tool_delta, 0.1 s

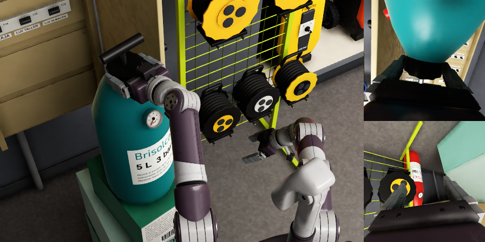R 225 1853 1345, -67 71 20, -30 -1 -95, 94. L -154 1085 1034, -62 27 74, -77 1 -64, 92. Camera 2363, -1 78 63, 100 2 0

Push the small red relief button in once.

R500500500 L500500500500496500490
